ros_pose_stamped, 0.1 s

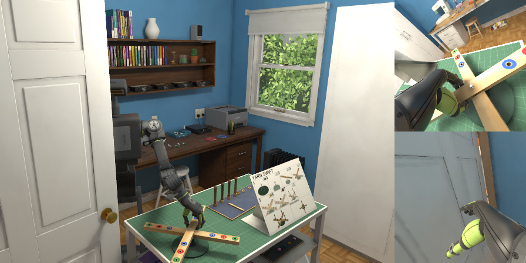R 392 -283 535, 70 51 -50, 69 -66 29, 96, tips 15 -12 123, 21 106 124, 4 106 125, -13 107 122, -28 104 102. L 602 328 82, 2 -3 -100, -49 -87 1, 29, tips 17 -24 124, 25 -68 126, 7 -68 125, -10 -43 56, -22 -42 51. Base. Camera 1803 33 886, -93 24 -27, 25 97 1
right_pose: {position: {x: 0.3920, y: -0.2829, z: 0.5349}, orientation: {x: -0.766, y: -0.404, z: -0.495, w: 0.072}}
right_gripper: {position: 0.0960}
right_thumb: {thumb_x: 0.0149, thumb_y: -0.0120, thumb_z: 0.1231}
right_index: {index_x: 0.0211, index_y: 0.1056, index_z: 0.1242}
right_middle: {middle_x: 0.0039, middle_y: 0.1063, middle_z: 0.1253}
right_ring: {ring_x: -0.0125, ring_y: 0.1067, ring_z: 0.1216}
right_little: {little_x: -0.0281, little_y: 0.1044, little_z: 0.1022}
left_pose: {position: {x: 0.6023, y: 0.3278, z: 0.0824}, orientation: {x: 0.967, y: -0.253, z: 0.014, w: 0.010}}
left_gripper: {position: 0.0293}
left_thumb: {thumb_x: 0.0165, thumb_y: -0.0238, thumb_z: 0.1241}
left_index: {index_x: 0.0252, index_y: -0.0681, index_z: 0.1258}
left_middle: {middle_x: 0.0074, middle_y: -0.0681, middle_z: 0.1248}
left_ring: {ring_x: -0.0102, ring_y: -0.0427, ring_z: 0.0557}
left_little: {little_x: -0.0218, little_y: -0.0415, little_z: 0.0507}
base: {forward: 0.0000, left: 0.0000, turn_left: 0.000}

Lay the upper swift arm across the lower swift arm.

right_pose: {position: {x: 0.3920, y: -0.2827, z: 0.5351}, orientation: {x: -0.766, y: -0.404, z: -0.495, w: 0.073}}
left_pose: {position: {x: 0.6012, y: 0.3283, z: 0.0741}, orientation: {x: 0.967, y: -0.253, z: 0.009, w: 0.010}}
left_gripper: {position: 0.0146}
left_thumb: {thumb_x: 0.0219, thumb_y: -0.0679, thumb_z: 0.1030}
left_index: {index_x: 0.0211, index_y: -0.0440, index_z: 0.1173}
left_middle: {middle_x: 0.0054, middle_y: -0.0466, middle_z: 0.1154}
left_ring: {ring_x: -0.0105, ring_y: -0.0422, ring_z: 0.0562}
left_little: {little_x: -0.0211, little_y: -0.0407, little_z: 0.0515}
base: {forward: -0.0001, left: 0.0002, turn_left: 0.000}
